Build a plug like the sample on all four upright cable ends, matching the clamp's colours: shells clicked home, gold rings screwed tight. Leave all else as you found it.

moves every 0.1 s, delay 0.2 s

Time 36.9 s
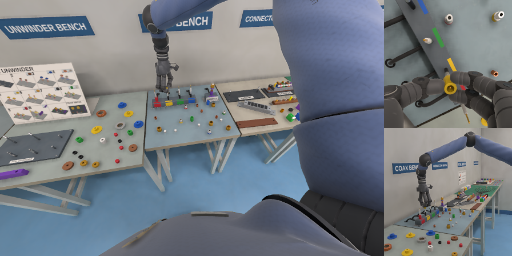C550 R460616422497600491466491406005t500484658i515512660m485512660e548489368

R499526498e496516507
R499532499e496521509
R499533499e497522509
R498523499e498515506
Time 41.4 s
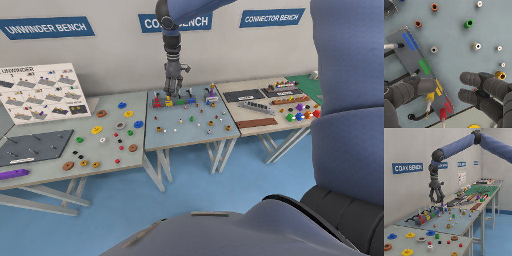C550 R477610404497600493466492406034t500471659i515527660m485527660e570482364

R533528466500500499500
R529527469
R525525472501500500500
R518520480
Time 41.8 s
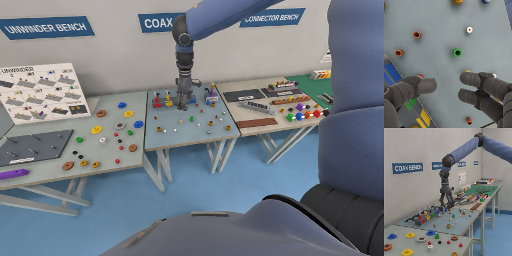C550 R491622390498600494466494406034t500471659i515527660m485527660e585486363

R511513488
R505507494
hold
hold
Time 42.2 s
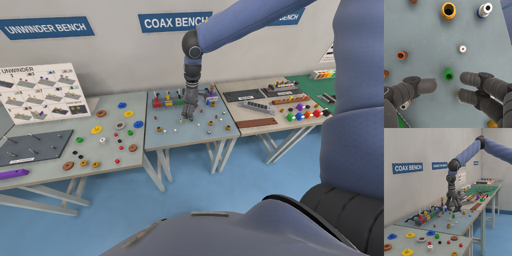C550 R498630383497600495466494406034t500471659i515527660m485527660e593491364

hold
R499505499t500507500i500495500m500495500e496502502
R499512499e496508505
R499516499i500495500m500495500e501521509
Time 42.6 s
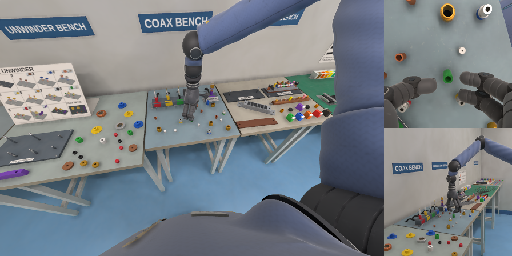C550 R498631383498600495466494406033t500471659i515527660m485527660e594492364

R499515500500500500500i500495500m500495500e507530511
R500511500t500502500i500495500m500495500e506523508
R500507499i500495500m500495500e502513505
R499503498t500503500i500495500m500495500
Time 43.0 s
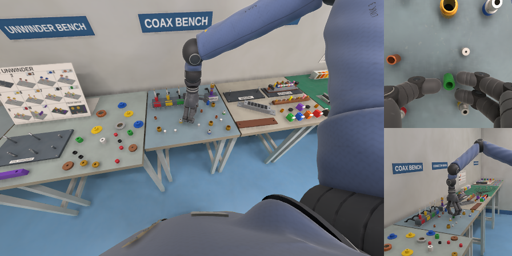C550 R498637383498600494466494406020t500478659i515521660m485521660e594498367

Rt500503500i500495500m500495500
Rt500504500i500495500m500495500
Rt500504500i500495500m500495500
Rt500499500i500499500m500495500
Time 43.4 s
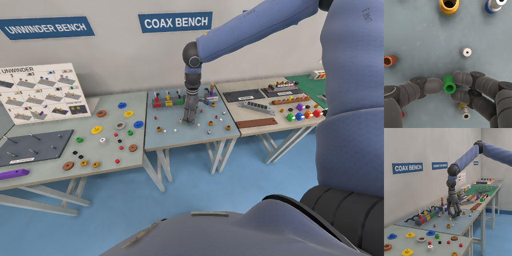C550 R498639383498600494466494406011t500481659i515515660m485515660e594501368

Rt500500499i500499499m500499500
Rt500505497i500496497m500497498
Rt500510494i500493496m500495496
R499497500t500509495
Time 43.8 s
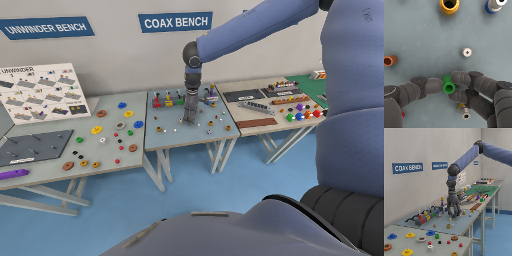C550 R498639383498600494466494406009t500481659i515513660m485512661e594501368

R497490502t500508496i500493497m500494497
R495481506
R490471516i500493497
R485466525499500500500
